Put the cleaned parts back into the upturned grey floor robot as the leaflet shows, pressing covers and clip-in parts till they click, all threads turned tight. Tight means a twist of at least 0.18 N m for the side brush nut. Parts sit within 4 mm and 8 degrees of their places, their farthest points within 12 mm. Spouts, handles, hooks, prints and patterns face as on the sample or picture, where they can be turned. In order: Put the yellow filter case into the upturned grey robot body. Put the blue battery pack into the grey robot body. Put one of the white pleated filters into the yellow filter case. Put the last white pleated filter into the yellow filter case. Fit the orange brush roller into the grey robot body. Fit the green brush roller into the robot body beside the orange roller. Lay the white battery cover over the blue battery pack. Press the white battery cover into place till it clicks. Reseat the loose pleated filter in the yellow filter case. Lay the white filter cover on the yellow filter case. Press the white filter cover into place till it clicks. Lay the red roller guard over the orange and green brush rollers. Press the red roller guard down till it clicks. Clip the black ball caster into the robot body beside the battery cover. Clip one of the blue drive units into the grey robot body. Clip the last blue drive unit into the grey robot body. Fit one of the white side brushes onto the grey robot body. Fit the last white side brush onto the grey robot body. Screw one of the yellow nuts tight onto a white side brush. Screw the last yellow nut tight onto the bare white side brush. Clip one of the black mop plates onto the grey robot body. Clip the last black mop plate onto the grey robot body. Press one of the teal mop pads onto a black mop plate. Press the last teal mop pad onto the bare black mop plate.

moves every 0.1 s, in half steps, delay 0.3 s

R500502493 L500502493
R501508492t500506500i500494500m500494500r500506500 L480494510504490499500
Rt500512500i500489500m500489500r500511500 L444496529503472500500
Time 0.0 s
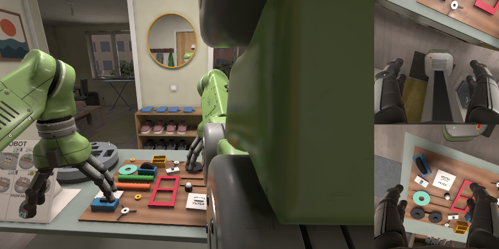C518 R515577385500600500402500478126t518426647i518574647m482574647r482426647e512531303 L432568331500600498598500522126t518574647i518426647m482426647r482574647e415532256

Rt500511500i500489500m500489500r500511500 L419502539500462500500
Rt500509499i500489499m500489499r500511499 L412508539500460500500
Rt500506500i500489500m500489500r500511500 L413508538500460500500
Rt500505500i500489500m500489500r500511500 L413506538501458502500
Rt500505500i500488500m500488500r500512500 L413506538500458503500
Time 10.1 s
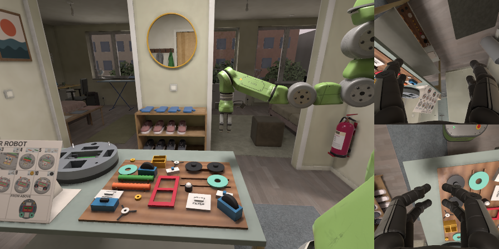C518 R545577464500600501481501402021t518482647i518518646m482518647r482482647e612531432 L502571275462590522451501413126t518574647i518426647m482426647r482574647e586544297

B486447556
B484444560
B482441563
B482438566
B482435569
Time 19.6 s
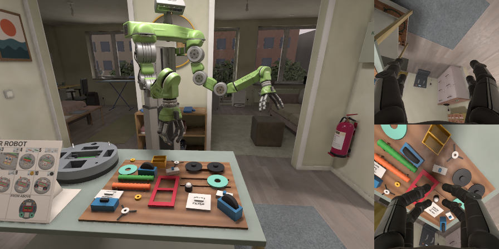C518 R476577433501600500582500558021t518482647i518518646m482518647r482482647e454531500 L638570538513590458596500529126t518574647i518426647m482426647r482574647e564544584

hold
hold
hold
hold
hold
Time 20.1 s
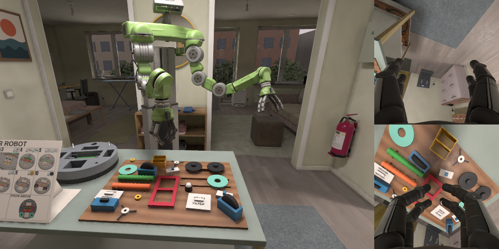C518 R471577433500600500583500556021t518482647i518518646m482518647r482482647e446531501 L636572534511590458597501526126t518574647i518426647m482426647r482574647e560544580

hold
hold
hold
R498518507500488500500
R490534520500476500500
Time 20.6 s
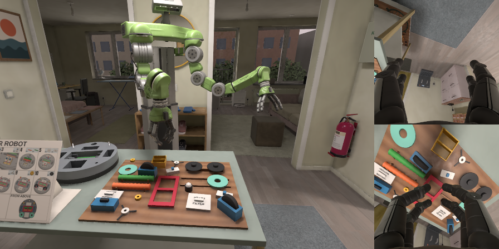C518 R469577432500600500583500556021t518482647i518518646m482518647r482482647e446531501 L634571534511590458597500526126t518574647i518426647m482426647r482574647e559545580

R484544529500468500500 L495500496
R485548534500464500500
R488548534500462500500
R489542536501462502500
R489536536501462502500 L502504496
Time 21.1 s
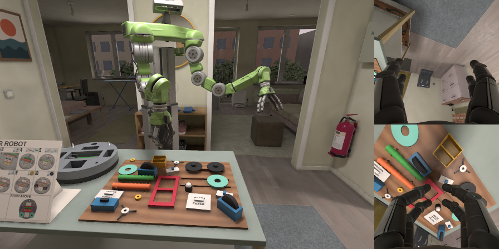C518 R468584438500600500571500570021t518482647i518518646m482518647r482482647e444534506 L634571534511590458597500526126t518574647i518426647m482426647r482574647e559545580

R488532534502462499500
R488526534502462499500
R486520535501462502500
R487514532501462502500
R489512528500464500500
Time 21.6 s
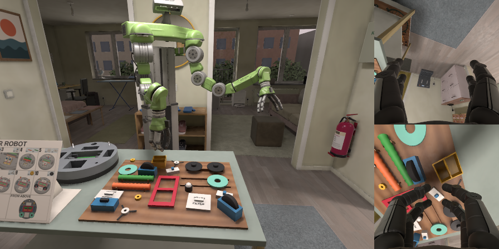C518 R465592449500600500542500591021t518482647i518518646m482518647r482482647e441539518 L635571534511590458597500526126t518574647i518426647m482426647r482574647e559544580

R492514523500466500500
R494524519501468502500
R494544515501482502500
R494562512502494499500e491526534 Le504496509
R496546505
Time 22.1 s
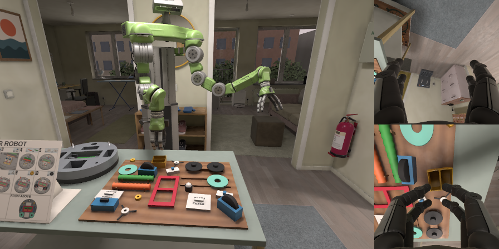C518 R462595458500600499509501600021t518482647i518518646m482518647r482482647e438540527 L635571534511590458597500526126t518574647i518426647m482426647r482574647e559544580

hold
R500504497
hold
R500508497
R498526497
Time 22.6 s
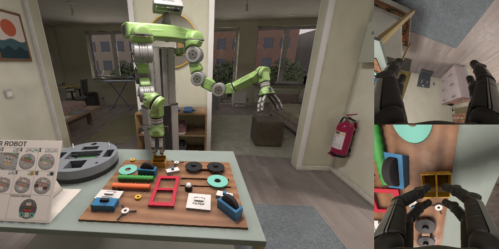C518 R461604460500600500503500600021t518482647i518518646m482518647r482482647e437544530 L635571534511590458597500526126t518574647i518426647m482426647r482574647e559544580

R496546495500498500500
R496552495
R499544496
R499526496
hold
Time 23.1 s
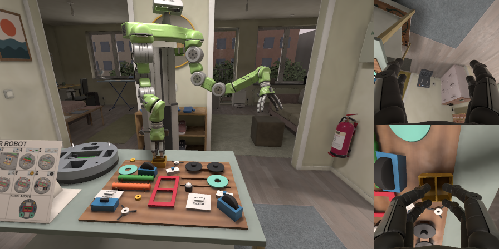C518 R461610461500600500502500600021t518482647i518518646m482518647r482482647e437546531 L635571534511590458597500526126t518574647i518426647m482426647r482574647e559544580

hold
R500506497
Rt500503500i500498500m500497500r500503500
Rt500505500i500495500m500495500r500505500
Rt500505500m500495500r500505500
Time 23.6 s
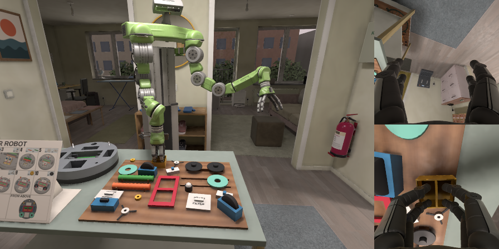C518 R460614460500600500502500600021t518482647i518518646m482518647r482482647e437547531 L635571534511590458597500526126t518574647i518426647m482426647r482574647e559544580

Rt500505500i500495500m500494500r500506500
Rt500505500i500495500m500495500r500505500
Rt500505500i500495500m500494500r500506500
Rt500505500i500495500m500494500r500506500
Rt500505500i500495500m500494500r500506500
